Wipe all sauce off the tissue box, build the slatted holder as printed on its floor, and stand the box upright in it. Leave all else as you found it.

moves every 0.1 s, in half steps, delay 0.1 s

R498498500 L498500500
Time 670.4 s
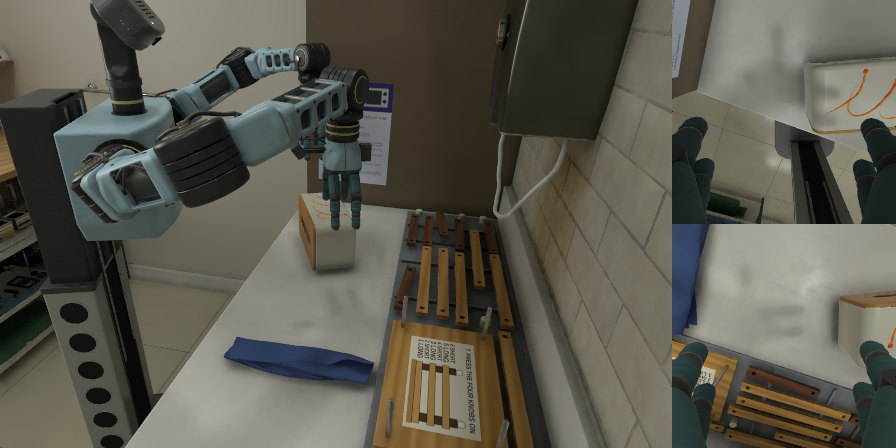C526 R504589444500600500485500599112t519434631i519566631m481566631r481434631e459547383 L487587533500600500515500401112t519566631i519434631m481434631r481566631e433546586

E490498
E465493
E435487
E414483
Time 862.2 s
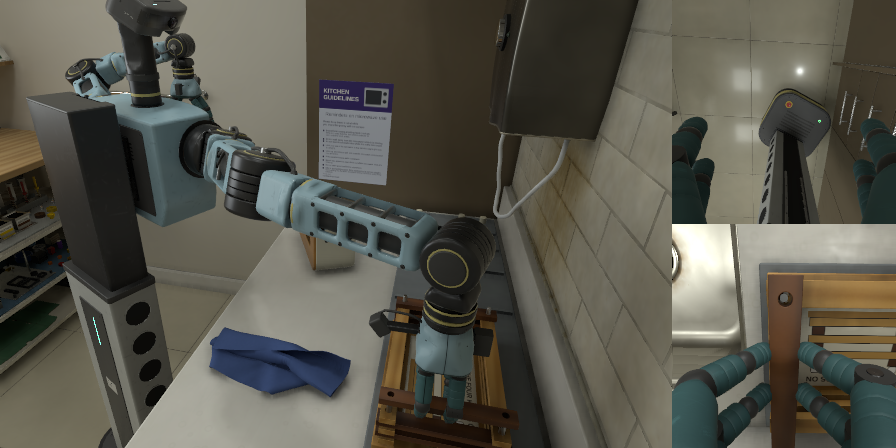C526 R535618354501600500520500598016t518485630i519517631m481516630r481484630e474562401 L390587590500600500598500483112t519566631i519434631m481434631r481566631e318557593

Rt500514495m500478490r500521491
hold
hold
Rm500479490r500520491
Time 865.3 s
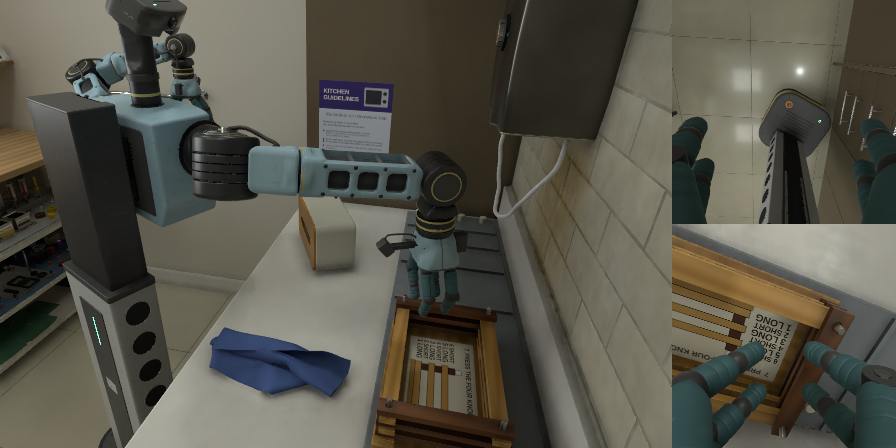C526 R543614408507600503484498599028t518478631i519522631m481522631r481478631e463554399 L390587590500600500598500483112t519566631i519434631m481434631r481566631e318557593

R519498647505472495500t500499500
R519498647505472495500e557512516
R519498647503472495500e564516521
R521500645503472495500e569518526
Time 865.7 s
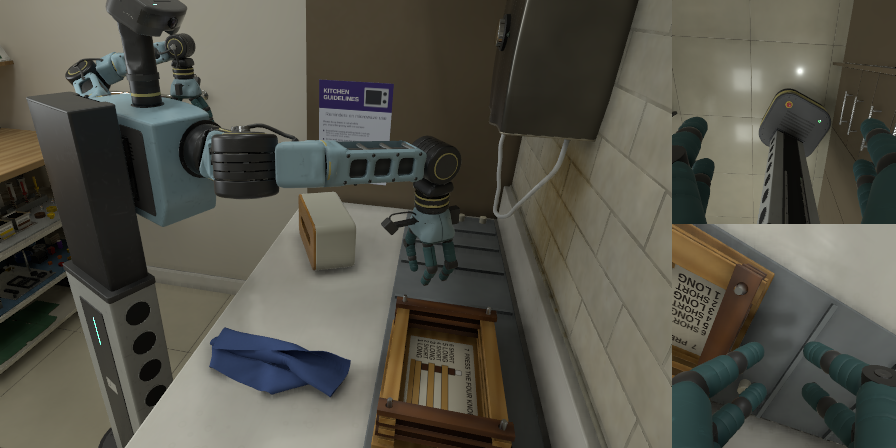C526 R547614432509599506469497595029t518477631i519522631m481522631r481478631e471554401 L390587590500600500598500483112t519566631i519434631m481434631r481566631e318557593

R521500645505472495500e574524531
R521500645505472495500
R519498645505472493500m500501500
R518498643503472493500
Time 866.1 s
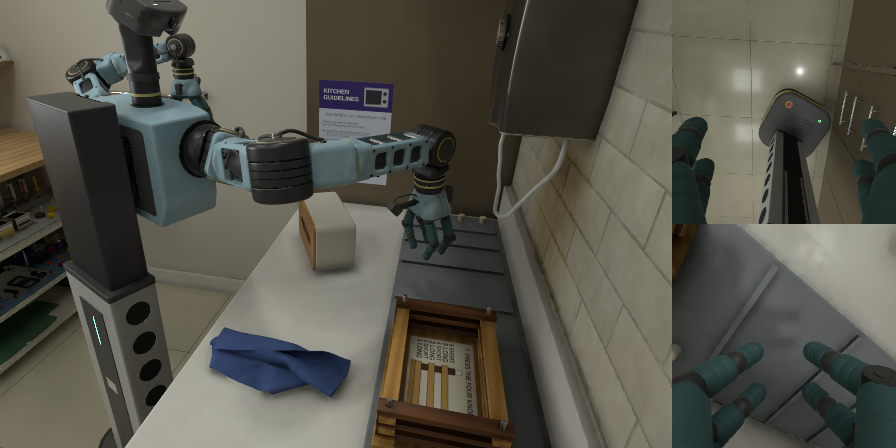C526 R551614455510599509454496589029t518477631i519522631m481522631r481478631e483558406 L390587590500600500598500483112t519566631i519434631m481434631r481566631e318557593

R519498645503472493500
R519498645505474495500
R519500645505474495500
R518498643505474495500
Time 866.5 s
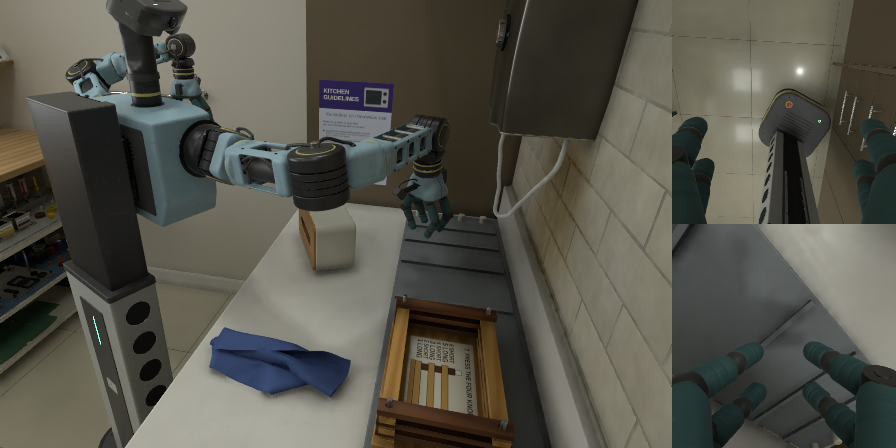C526 R554614479511599512441497581029t518477631i519522631m481523631r481478631e496564416 L390587590500600500598500483112t519566631i519434631m481434631r481566631e318557593

R518498643505472493500i500501500r500499500
R518498643503472493500
R519498645503472493500
R519498645503474493500
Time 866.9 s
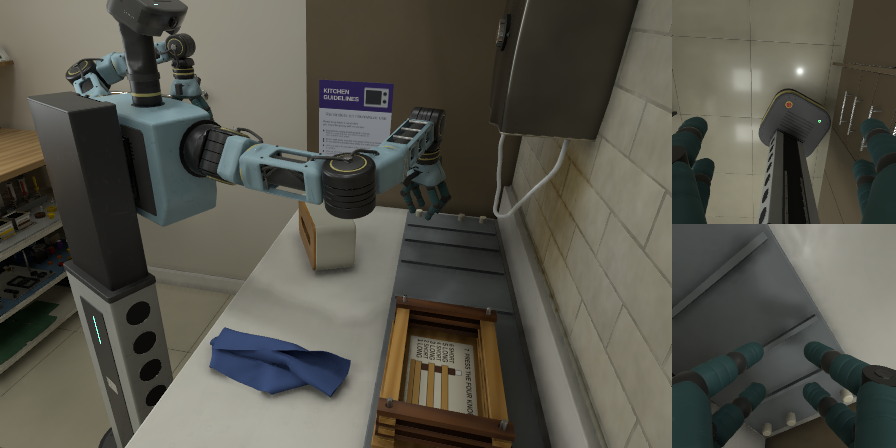C526 R558614502511598515429497571030t518477631i519523631m481523631r481477631e509573432 L390587590500600500598500483112t519566631i519434631m481434631r481566631e318557593

R519498645505474493500e536528631
R520498643505472493500
R520498641503472493500
R518500633503472493500
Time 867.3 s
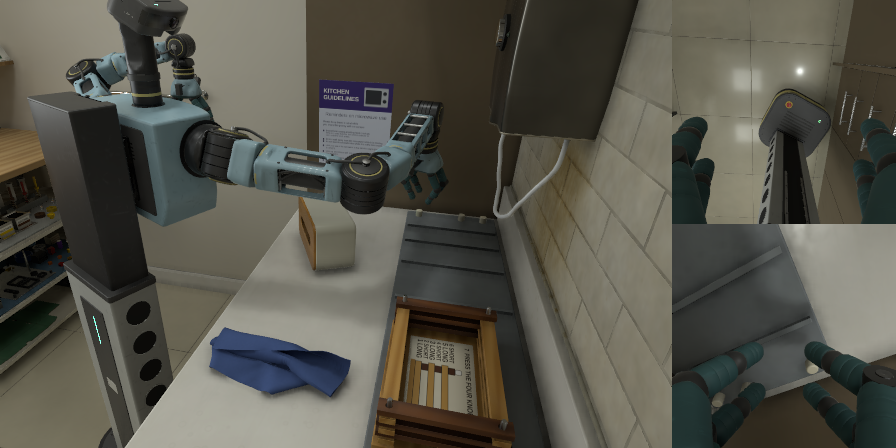C526 R561614526511598519419498559030t518477631i519523631m481523631r481477631e515580453 L390587590500600500598500483112t519566631i519434631m481434631r481566631e318557593

R516504621503474493500
R511524590503482493500
R508546558
R506558527
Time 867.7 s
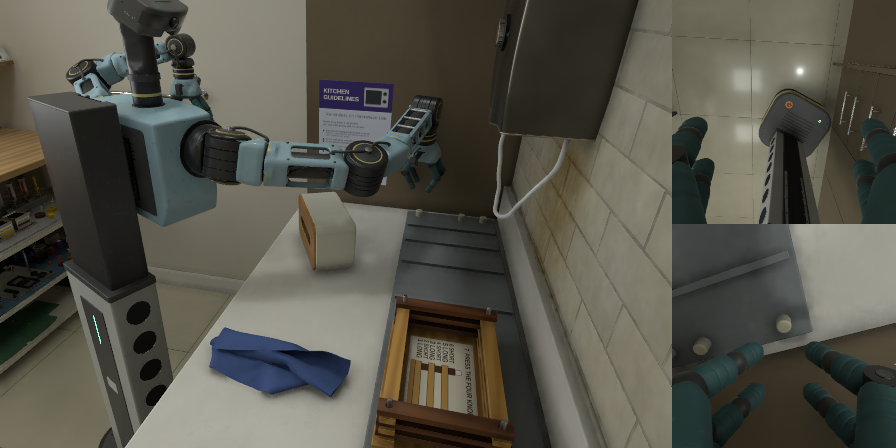C526 R564615546510597521412499547030t518477631i519523631m481523631r481477631e516579473 L390587590500600500598500483112t519566631i519434631m481434631r481566631e318557593

R504560507
R502542500
R500524498
hold
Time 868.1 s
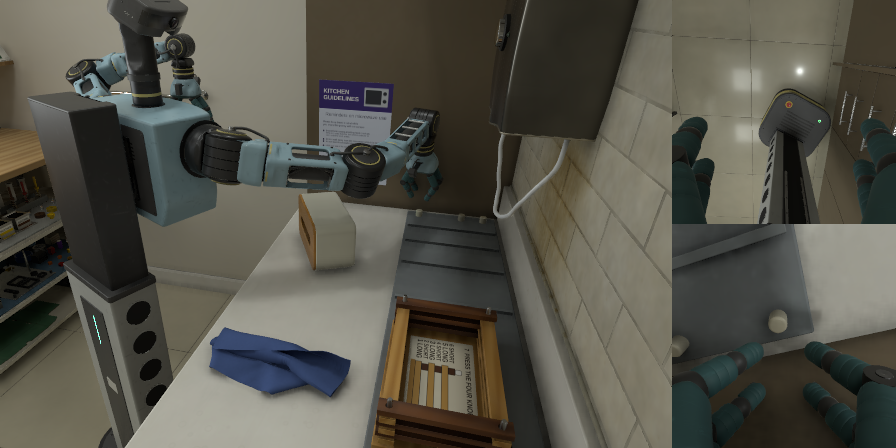C526 R565624550511597522411500546030t518477631i519523631m481523631r481477631e515582476 L390587590500600500598500483112t519566631i519434631m481434631r481566631e318558593

hold
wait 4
R499498496
hold
hold
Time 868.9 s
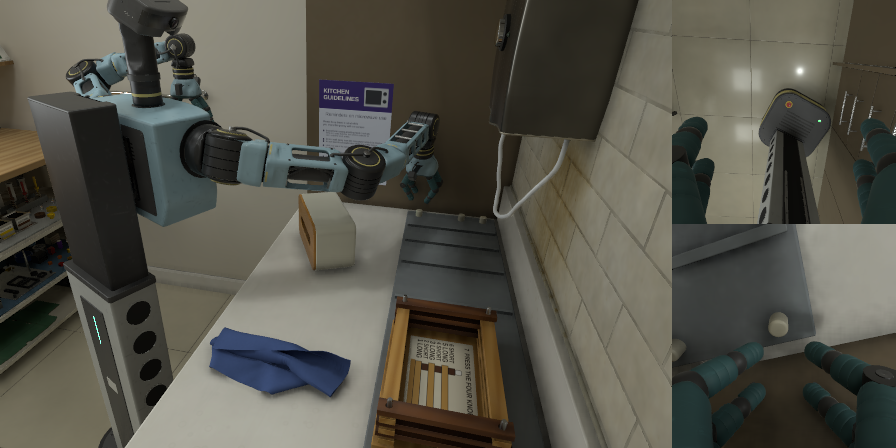C526 R565625550511597522411500546030t518477631i519523631m481523631r481477631e515583475 L390587590500600500598500483112t519566631i519434631m481434631r481566631e318558593

hold
R502514498
R505528497
R505536497
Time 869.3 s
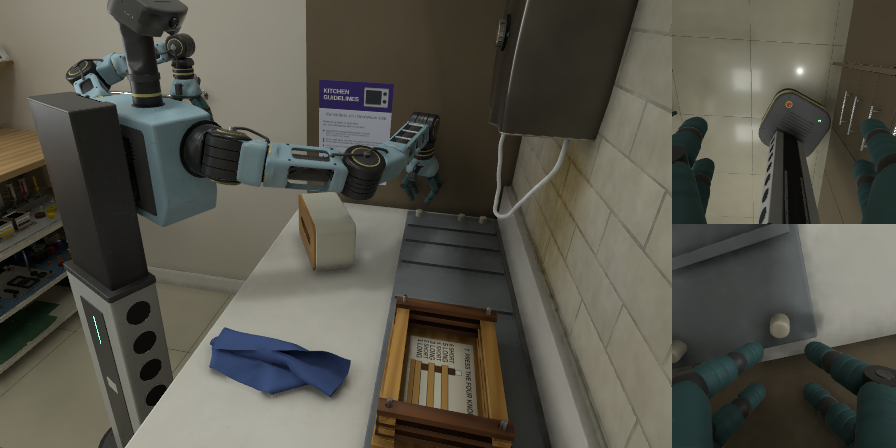C526 R565626549511597522411500546030t518477631i519523631m481523631r481477631e515583475 L390587590500600500598500483112t519566631i519434631m481434631r481566631e318557593

R503534497
R502532498
R500528498
R500520498
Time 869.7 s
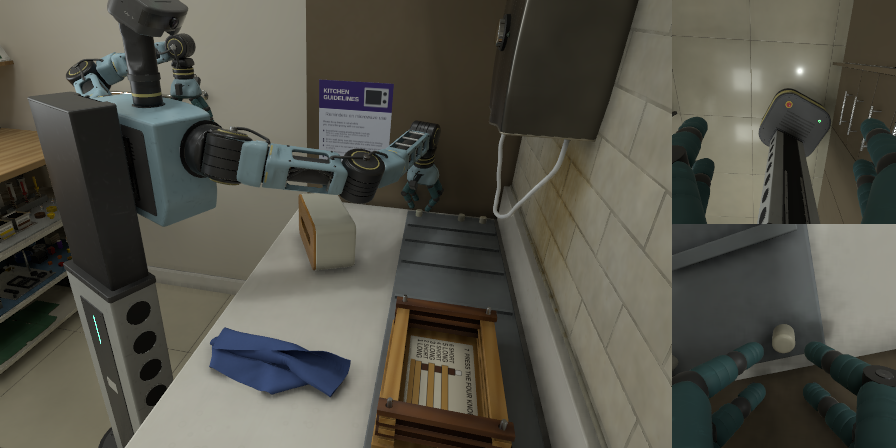C526 R566632549511597522411500546030t518477631i519523631m481523631r481477631e514585475 L390587590500600500598500483112t519566631i519434631m481434631r481566631e318558593

hold
hold
Rt500506500i500494500m500495500r500506500
Rt500504499i500495499m500496499r500505499
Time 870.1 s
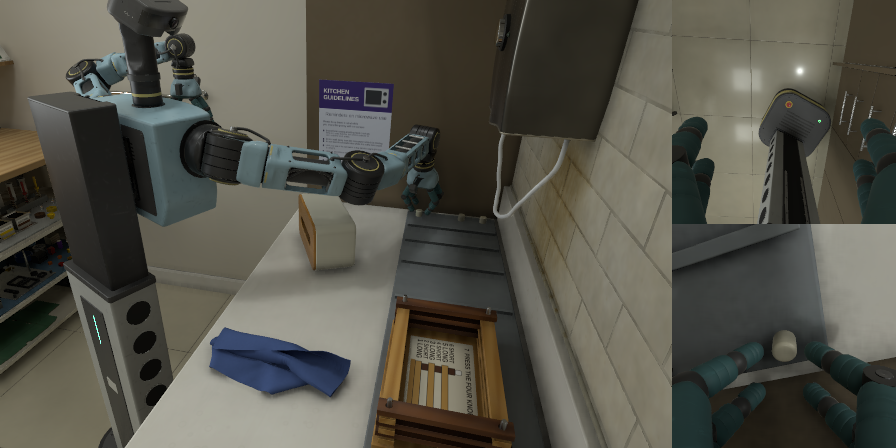C526 R566634549511597522411500546030t518477631i519523631m481523631r481477631e514586475 L390587590500600500598500483112t519566631i519434631m481434631r481566631e318558593

Rt500514495i500478492m500479492r500522492
Rt500504500i500495500m500496500r500505500
Rt500497502i500503502m500499502r500501502
Rm500503504r500497504
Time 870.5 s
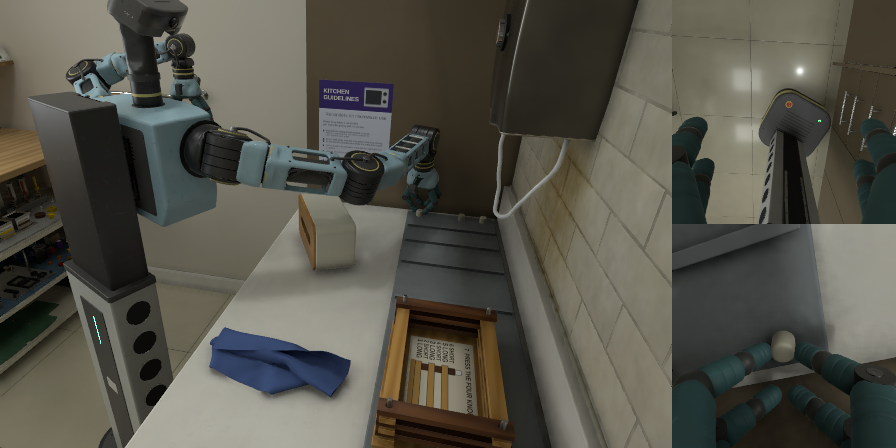C526 R566634549511597522411500546016t518484630i519516630m481512628r481489629e514586475 L390587590500600500598500483112t519566631i519434631m481434631r481566631e318558593

Rt500502499i500497499m500500501r500501500
Rt500518493i500475489m500478490r500522489
Rt500529484i500459473m500463474r500537473
Rt500505498i500490496m500493497r500506497
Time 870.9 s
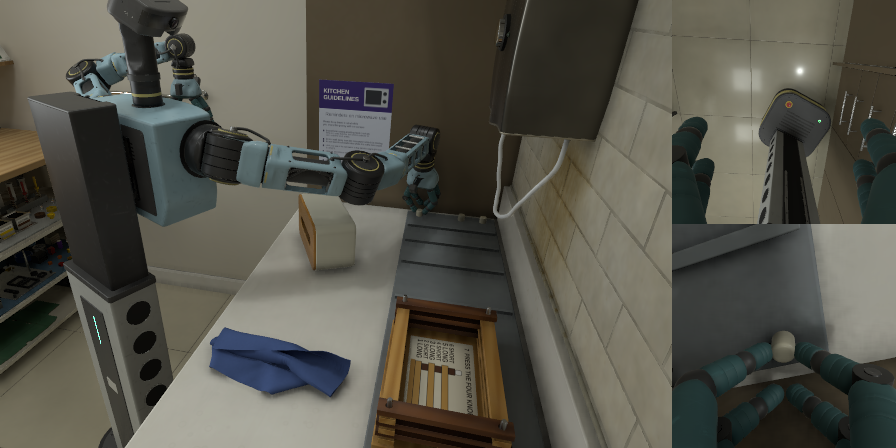C526 R566634549511597522411500546013t518485630i519514630m481506628r481495627e514586475 L390587590500600500598500483112t519566631i519434631m481434631r481566631e318558593

Rt500515493i500474486m500481489r500518489
Rt500525486i500461473m500469477r500531477
Rm500468476
hold
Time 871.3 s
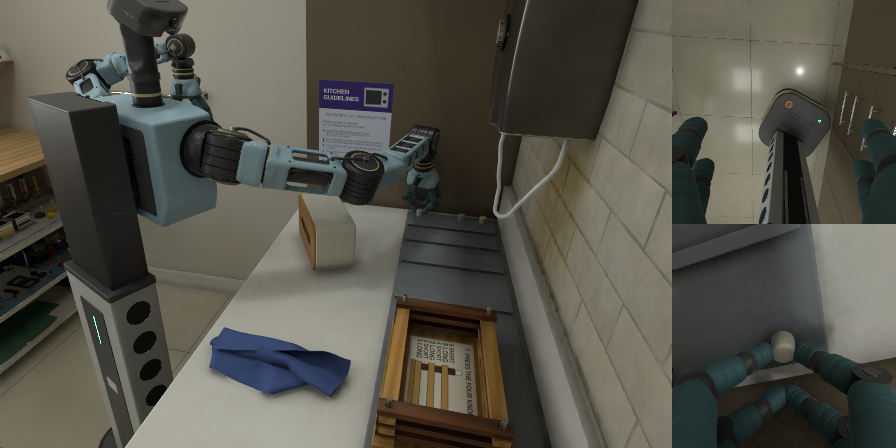C526 R566634549511597522411500546012t518486629i519514630m481506628r481496627e514586475 L390587590500600500598500483112t519566631i519434631m481434631r481566631e318558593

Rm500469477r500530478
Rt500524487i500462474r500529478
hold
Ri500463474m500470478
hold
R494494489
R486488472
R484482442
R487476409t500523488i500463475r500528479
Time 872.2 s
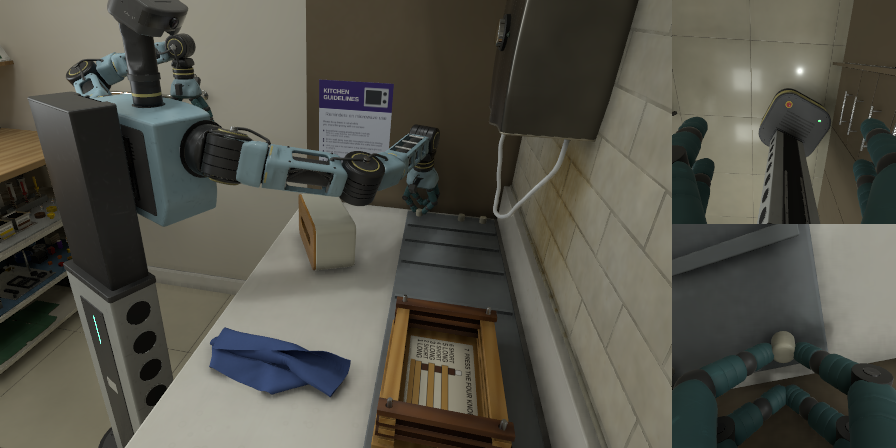C526 R566634548511597522411500546012t518486629i519514630m481506628r481496627e514586473 L390587590500600499598500483112t519566631i519434631m481434631r481566631e318558593

R493472381
R497472364
R502476356
R506480356
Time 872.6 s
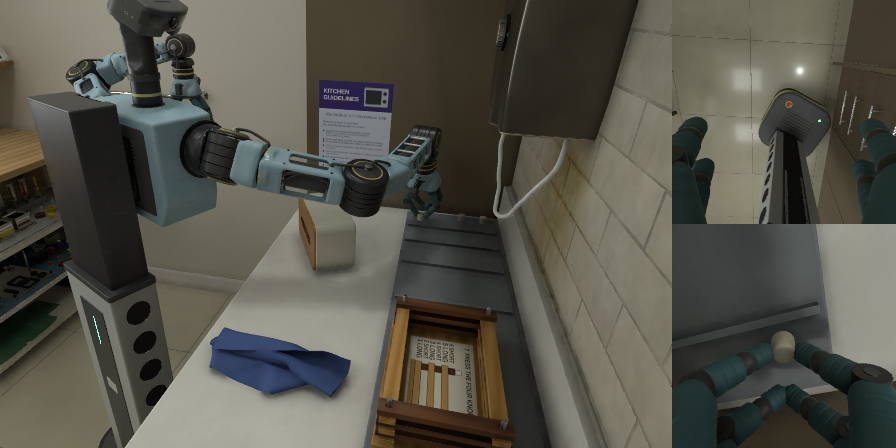C526 R564630532512597522411500546012t518486629i519514630m481506628r481496627e515585456 L390587590500600499598500483112t519566631i519434631m481434631r481566631e318558593

R510484355
R516486355
R520488355
R520490355
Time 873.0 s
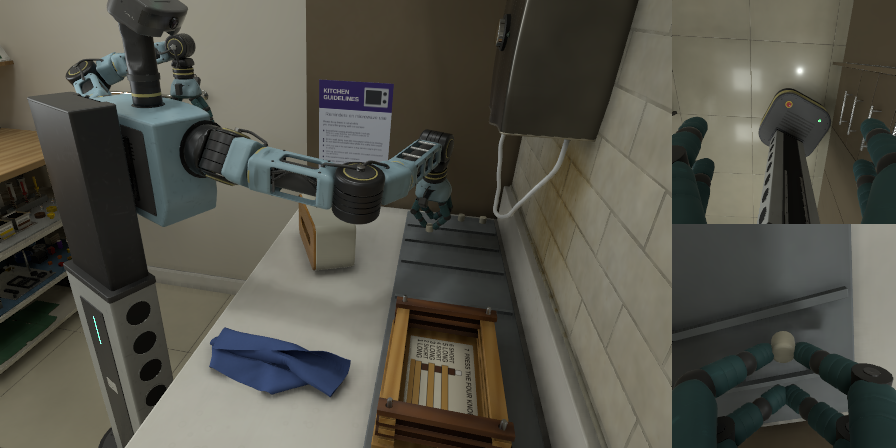C526 R566628509512597522411500546012t518486629i519514630m481506628r481496627e511579437 L390587590500600499598500483112t519566631i519434631m481434631r481566631e318558593

R522490354
R520492357
R522492356
R522492356
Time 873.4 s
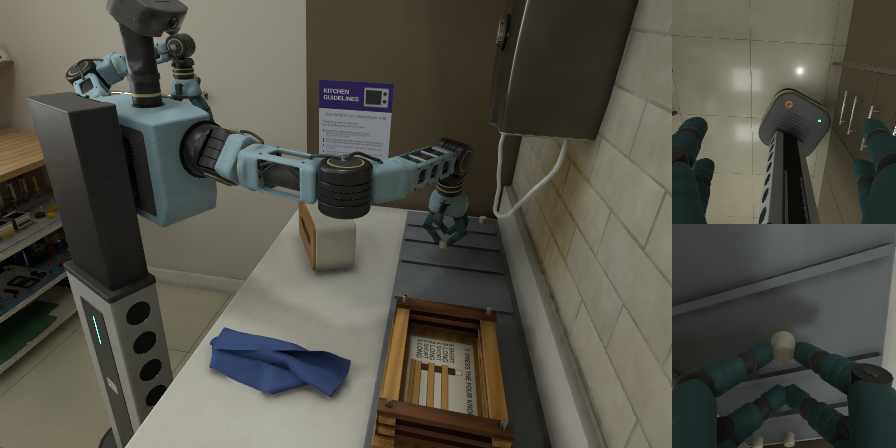C526 R570626486511597522411500546012t518486629i519514630m481506628r481496627e504570425 L390587590500600500598500483112t519566631i519434631m481434631r481566631e318557593

R522492356
R520492357
R520492357
R520492357
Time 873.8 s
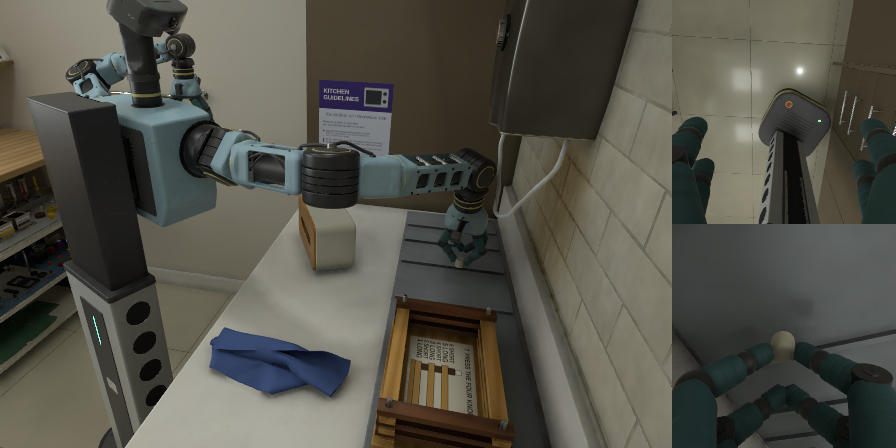C526 R574626463511597523411499546012t518486629i519514630m481506628r481496627e499564418 L390587590500600500598500483112t519566631i519434631m481434631r481566631e318557593

R518488357e487498486
R515482358
R505468362
R494452366
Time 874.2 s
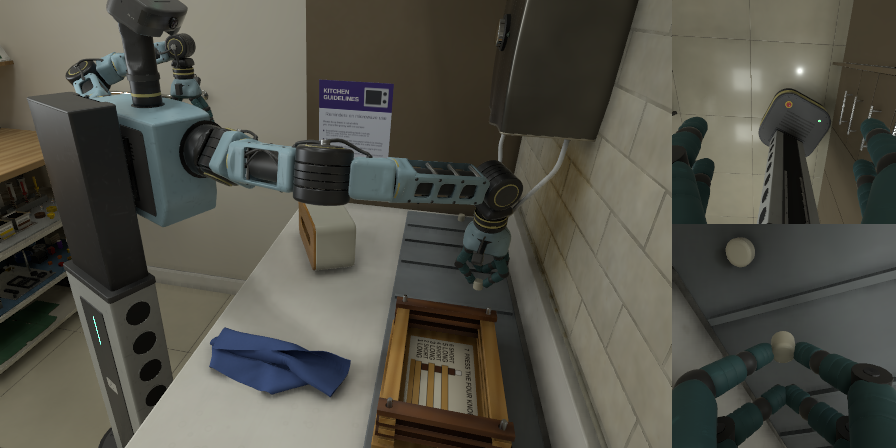C526 R578624440511597523411500546012t518486629i519514630m481506628r481496627e496563416 L390587590500600500598500483112t519566631i519434631m481434631r481566631e318557593

R479432382
R466418399
R463418422
R466430444
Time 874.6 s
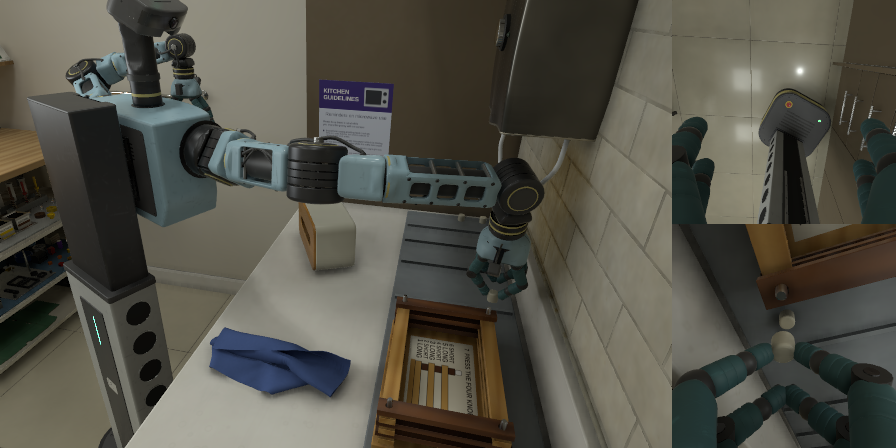C526 R576615420511597522411500546012t518486629i519514630m481506628r481496627e493560413 L390587590500600500598500483112t519566631i519434631m481434631r481566631e318557593

R474452465
R484472481
hold
hold
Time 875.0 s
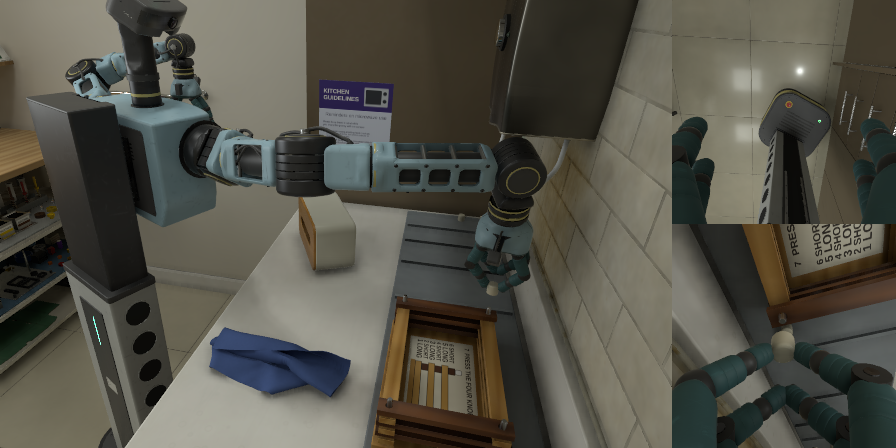C526 R572606412512597522411500546012t518486629i519514630m481506628r481496627e490557411 L390587590500600500598500483112t519566631i519434631m481434631r481566631e318557593

hold
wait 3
R497498503
hold
hold
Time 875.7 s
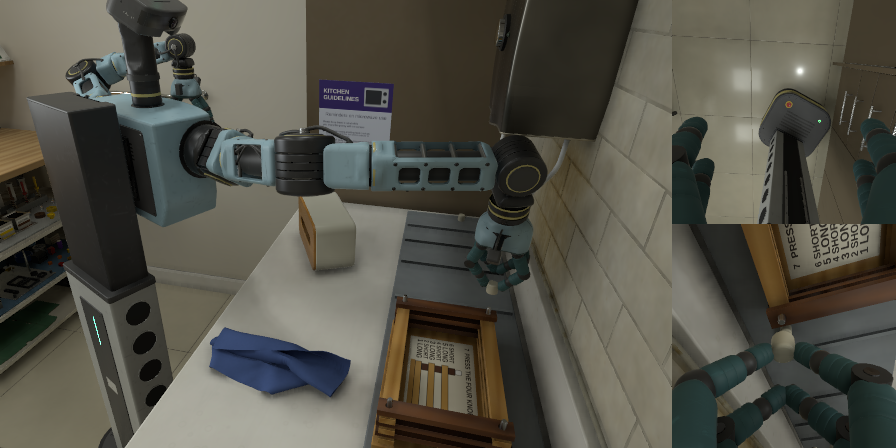C526 R571606412511597522411500546012t518486629i519514630m481506628r481496627e489557411 L390587590500600500598500483112t519566631i519434631m481434631r481566631e318557593

hold
R498512500
R500528500
R500538500t500522489i500463474m500471479
R500538500
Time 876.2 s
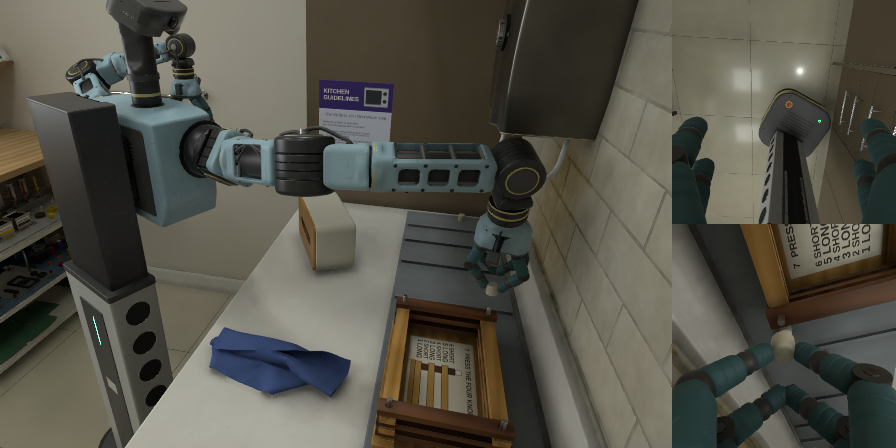C526 R571607412511597522411500546012t518486629i519514630m481506628r481496627e489557411 L390587590500600500598500483112t519566631i519434631m481434631r481566631e318557593

R498532500
R498526500
R498520498
R498516498
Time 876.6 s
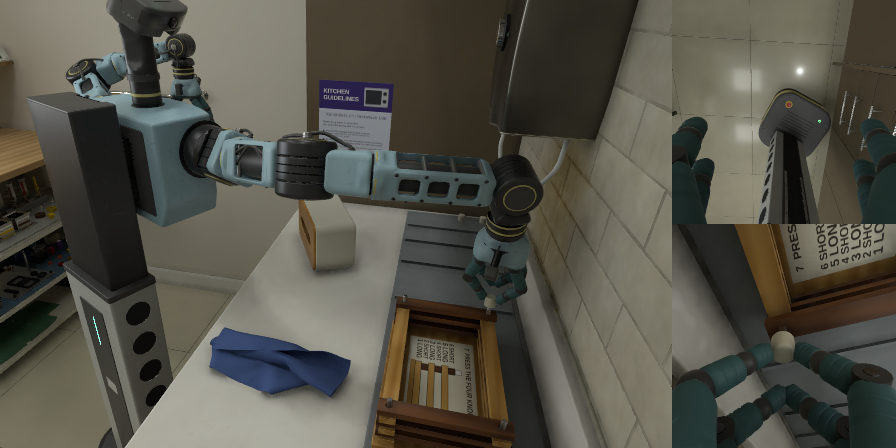C526 R572613412511597522411500546012t518486629i519514630m481506628r481496627e490559411 L390587590500600500598500483112t519566631i519434631m481434631r481566631e318557593

R498510498
hold
hold
hold
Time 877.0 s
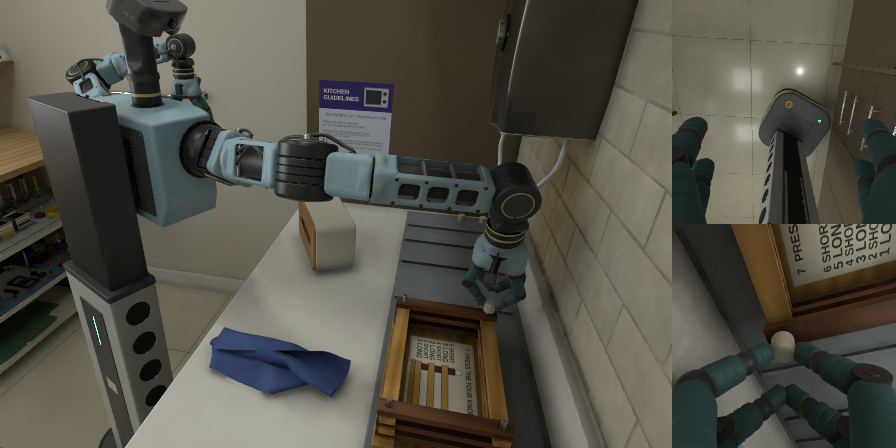C526 R572616412511597522411500546012t518486629i519514630m481506628r481496627e490559411 L390587590500600500598500483112t519566631i519434631m481434631r481566631e318557593

hold
Rt500528485i500457465m500465471r500534471
Rt500529484i500456463m500464469r500535469
R498504500t500529483i500456462m500463468r500535468
R500514500
R504524499
R506530499
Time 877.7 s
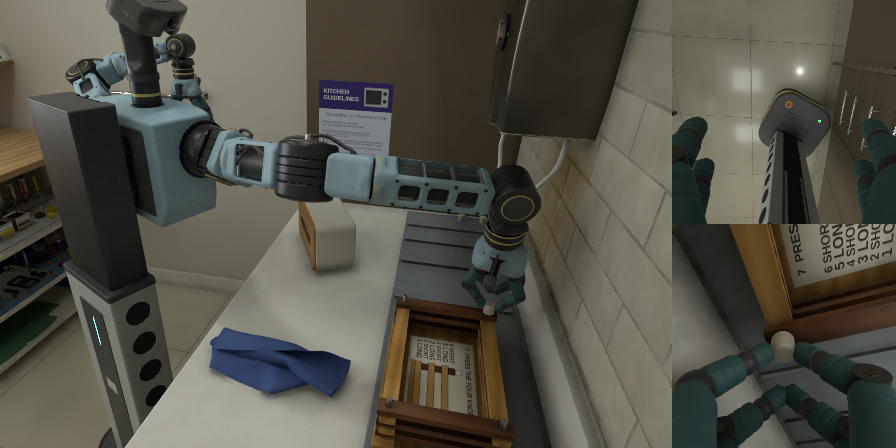C526 R572617412511597522411500546011t518486629i519513630m481506628r481497627e490559411 L390587590500600500598500483112t519566631i519434631m481434631r481566631e318557593

R506532499
R506532499500500500500t500530481i500457465
hold
hold
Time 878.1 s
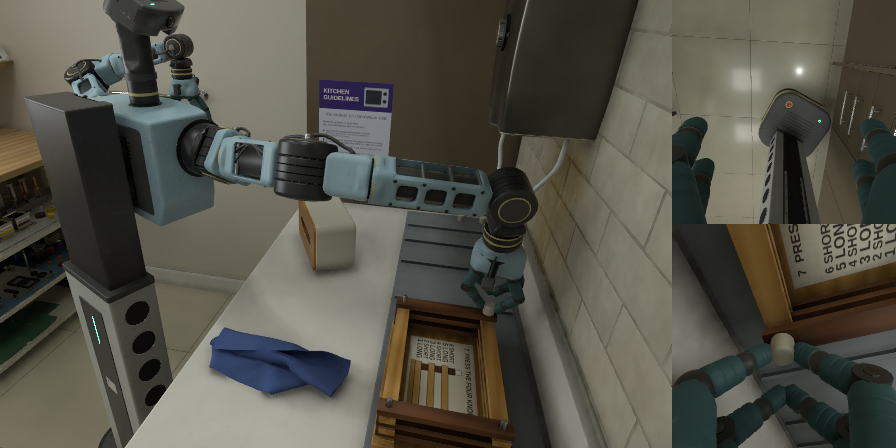C526 R572618412512597521411501546011t518485629i519513629m481506628r481497627e491560412 L389588591500600499598500483112t519566631i519434631m481434631r481566631e318557593

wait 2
R504516499
R500506500
R498498500
R496494501502500500500t501524488i500465477m500470478r500529478e490500490
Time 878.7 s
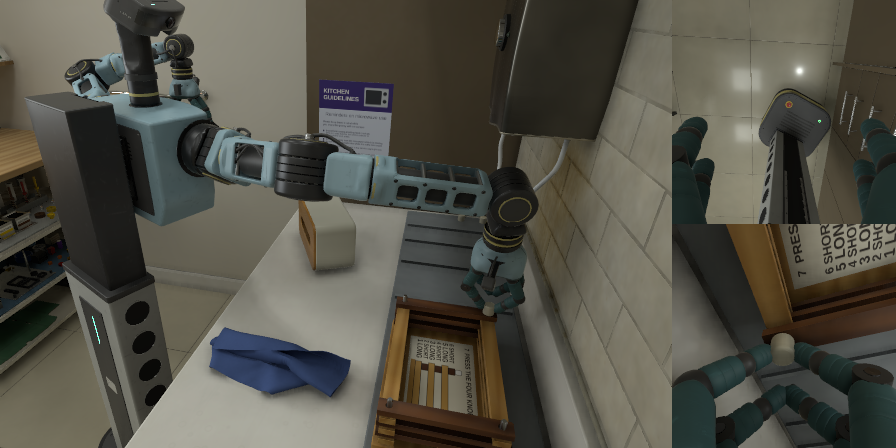C526 R572618412512597521411501546011t518486628i519513629m481506628r481497627e491560412 L389588591500600499598500483112t519566631i519434631m481434631r481566631e318557593

R496492501t500508497i500487494m500489494r500511494
Rt500499500i500501500m500501500r500499500
Rt499497500i500503500m500503500r500497500
Rr500497500
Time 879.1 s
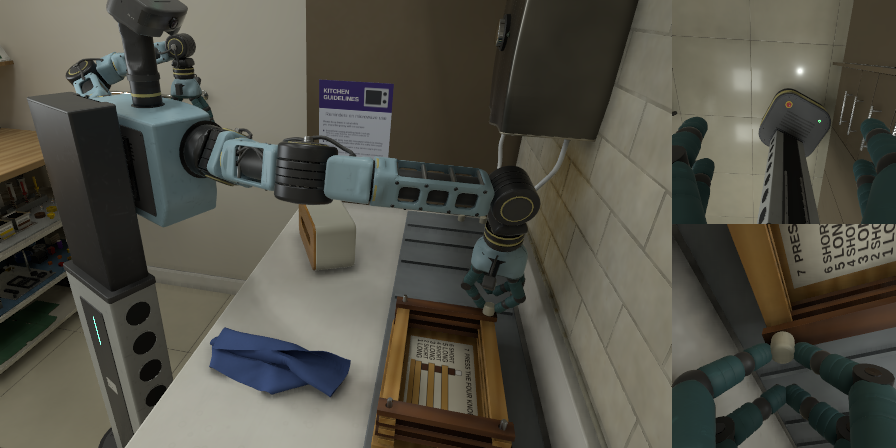C526 R572617412511597522411500546014t518484629i519514630m481507628r481495628e490560410 L390587590500600500598500483112t519566631i519434631m481434631r481566631e318557593

hold
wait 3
R500496508
R508492519
R527488548
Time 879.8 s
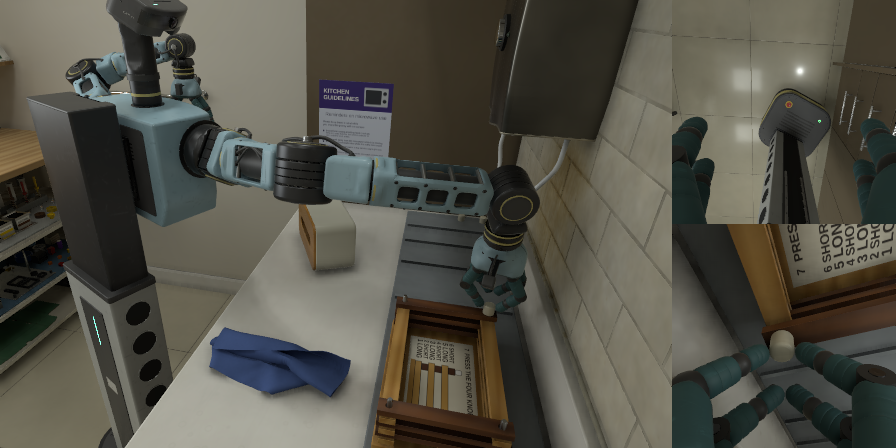C526 R572617413512597522411500546018t518482629i519516630m481509628r481493628e489560410 L390587590500600500598500483112t519566631i519434631m481434631r481566631e318557593

R541488575i500501500m500505501r500495501
R538500602t501500501i500503501m500509502r500490502
R526516621t501499501i500504501m500509502r500489502
R512528630t501498502m500507502r500492502
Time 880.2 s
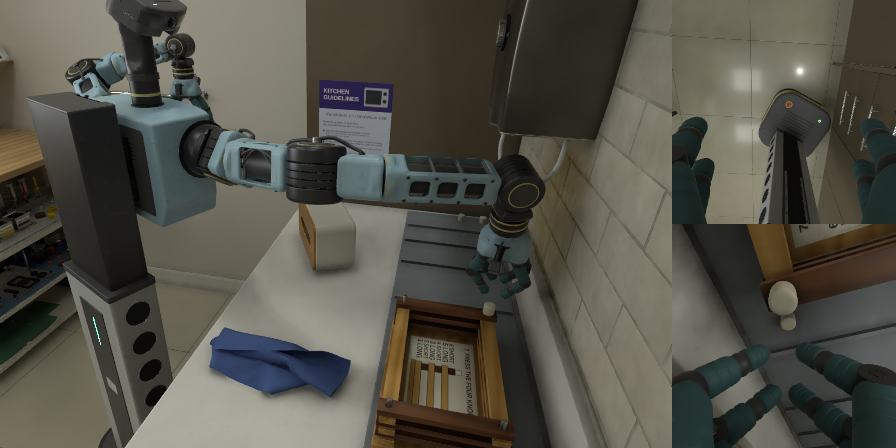C526 R577615423511597521411500546019t518482629i519517630m481513629r481489629e494561414 L390587590500600500598500483112t519566631i519434631m481434631r481566631e318557593

R502532633m500505502r500495502
R500532633t500498501m500503501r500497501
R500534635
R504532634m500501500
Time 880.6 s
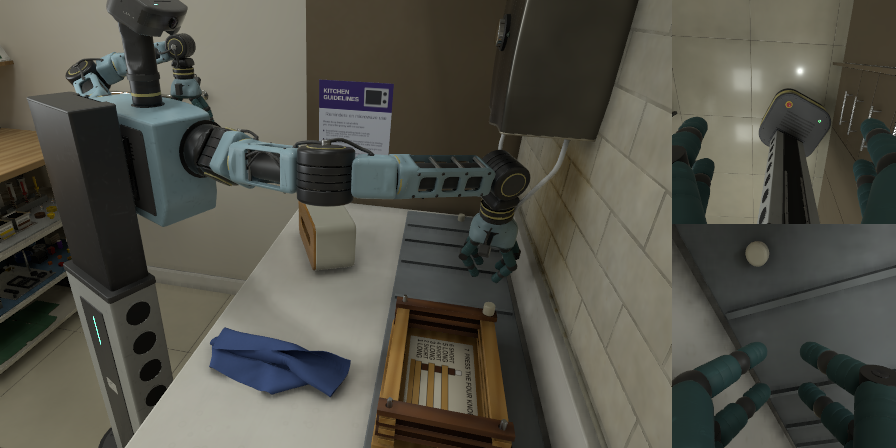C526 R579620444511597521411500546024t519480631i519520630m481520631r481481631e498563417 L390587590500600500598500483112t519566631i519434631m481434631r481566631e318557593

R507528636i500501500m500501500r500498500
R508522635r500499500
R513514636t500499500i500502501m500502500r500498500
R517508637r500499500
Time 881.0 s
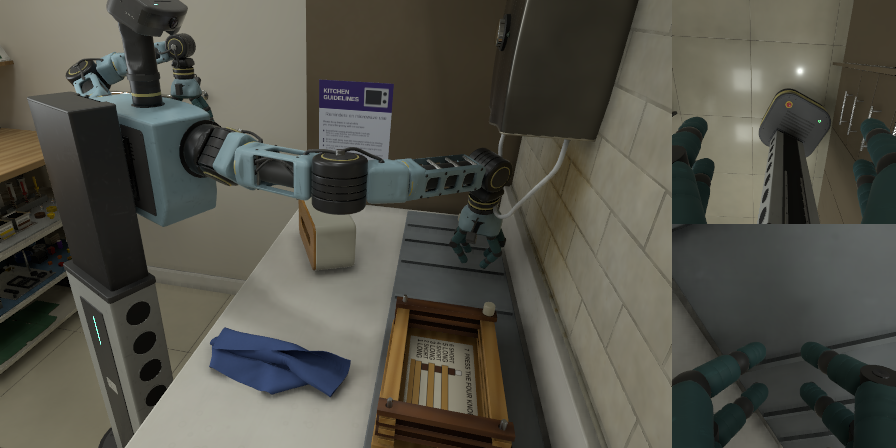C526 R580625465511597521411500546025t518479631i519521631m481521631r481479631e504569424 L390587590500600500598500483112t519566631i519434631m481434631r481566631e318557593

R521502637t500498500i500502500r500499500
R523498636t500499500i500501500r500499500e543540605
R525494634t500499500i500501500m500501500e539528616
R525490626i500501500r500499500
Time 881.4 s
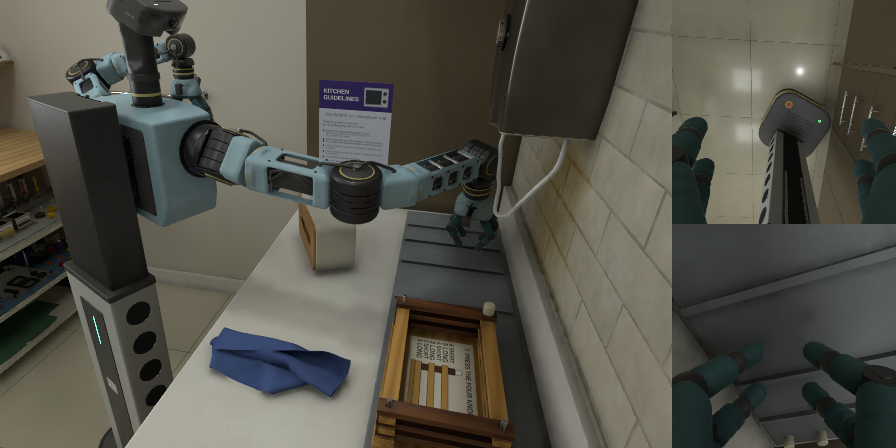C526 R584627487511597522411500546029t518477631i519522631m481522631r481478631e511579438 L390587590500600500598500483112t519566631i519434631m481434631r481566631e318557593

R522488614
R517490590
R512494567
R506496538
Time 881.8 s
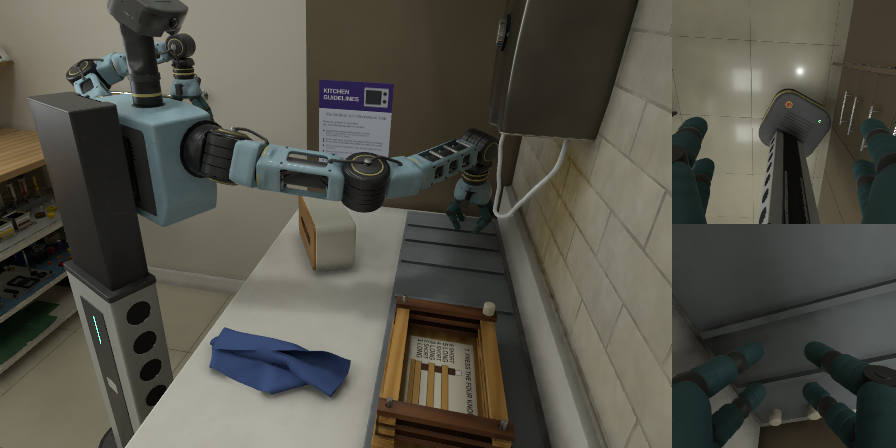C526 R588626506511597522411500546030t518477631i519523631m481523631r481477631e516580456 L390587590500600500598500483112t519566631i519434631m481434631r481566631e318557593

hold
hold
hold
hold
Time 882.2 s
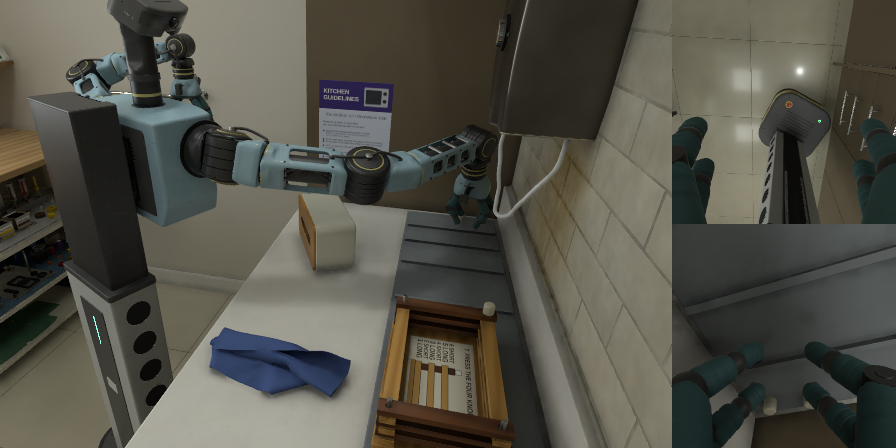C526 R589625511511597522411500546030t518477631i519523631m481523631r481477631e516580462 L390587590500600500598500483112t519566631i519434631m481434631r481566631e318557593

hold
B504502500
B513507500
R497500503 B526513499
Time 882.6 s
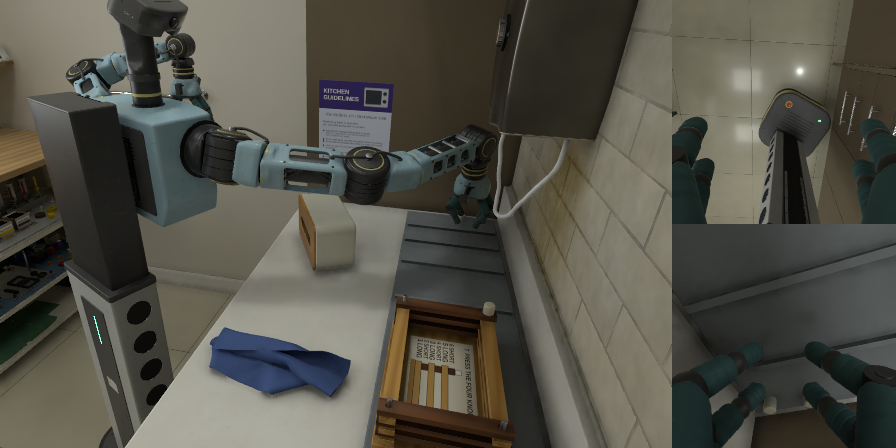C526 R589625512512597522411500546030t518477631i519523631m481523631r481477631e516580463 L390587591500600500598500483112t519566631i519434631m481434631r481566631e318557593

B537519499
B543522499
B542522499
B535518499
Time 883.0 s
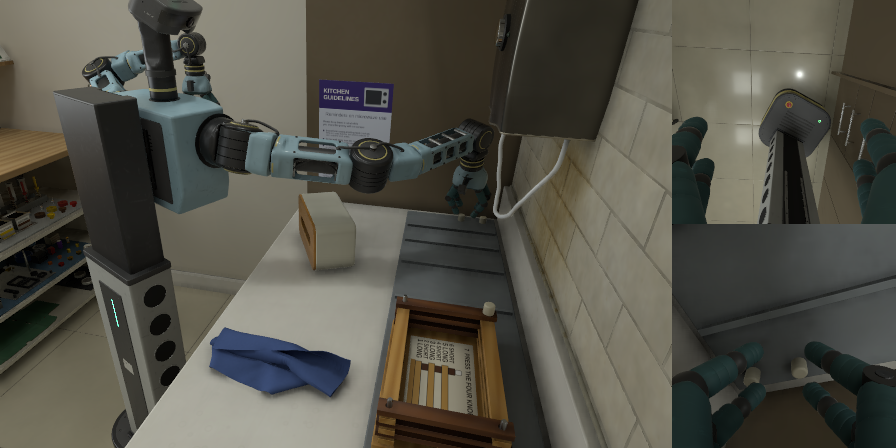C526 R593626530512597521411500547030t518477631i519523631m481523631r481477631e519580478 L394588610500600499598500482112t519566631i519434631m481434631r481566631e321558609

B524512499
hold
hold
hold
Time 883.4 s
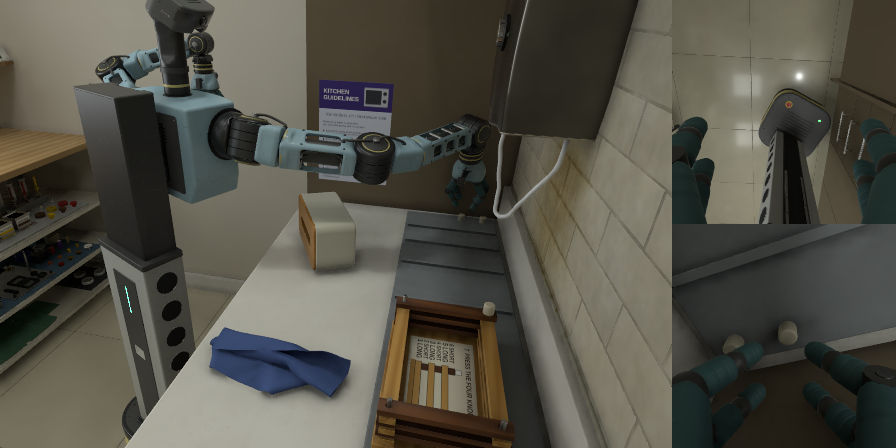C526 R595625540512597521412501547030t518477631i519523631m481523631r481477631e522580489 L396588619500600499598500482112t519566631i519434631m481434631r481566631e324558621

hold
hold
R500500508
hold
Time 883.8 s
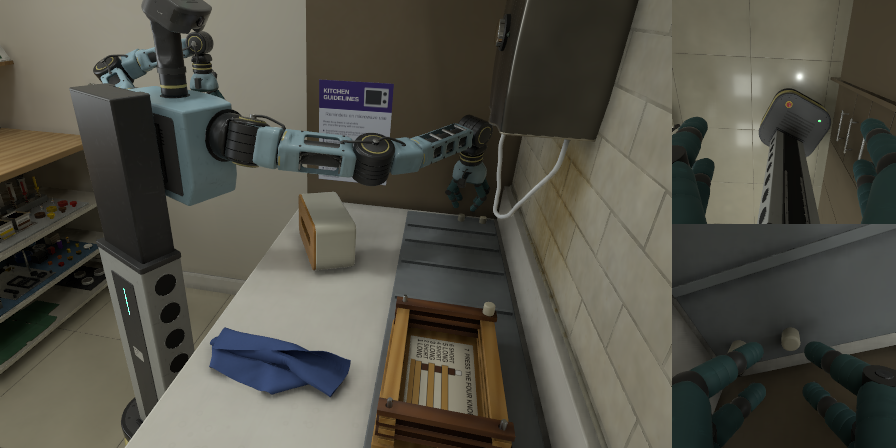C526 R595626538512597522412500547030t518477631i519523631m481523631r481477631e522580489 L396587618500600499598500482112t519566631i519434631m481434631r481566631e324557621

hold
hold
hold
hold
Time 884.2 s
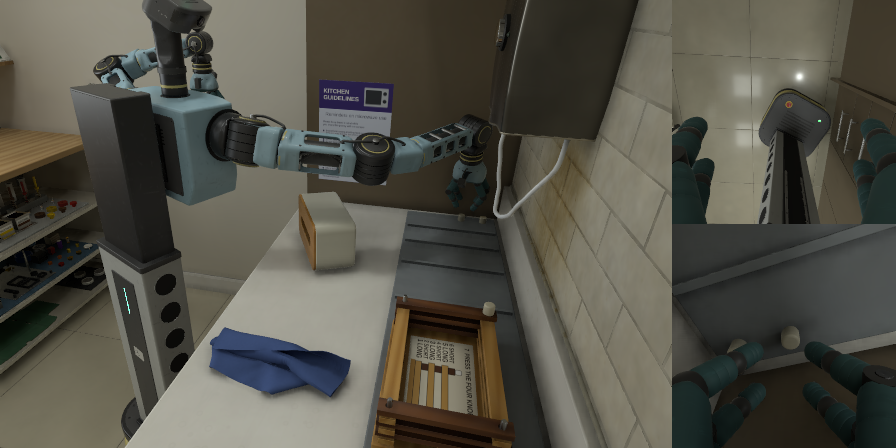C526 R595625538512597522412500547030t518477631i519523631m481523631r481477631e522580489 L396587618500600500598500482112t519566631i519434631m481434631r481566631e324557621

hold
hold
hold
R499506515
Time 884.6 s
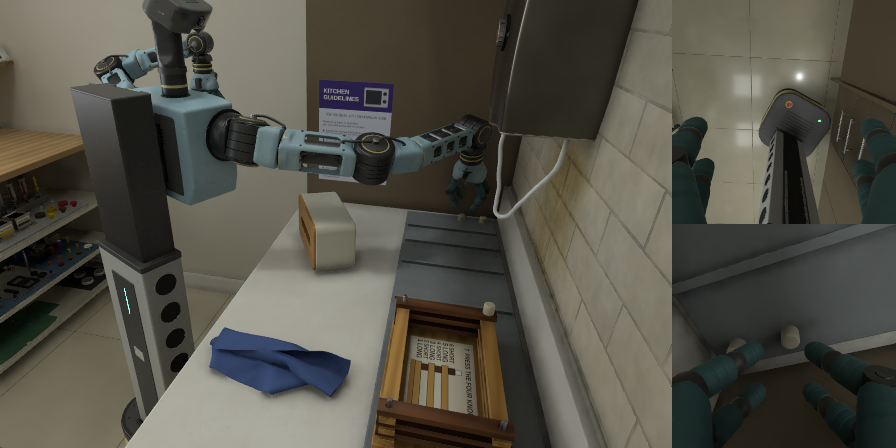C526 R595625538512597522412500547030t518477631i519523631m481523631r481477631e522580489 L396587618500600500598500482112t519566631i519434631m481434631r481566631e324557621

R500516529500498500500
R500526529
R498532519
R497536507
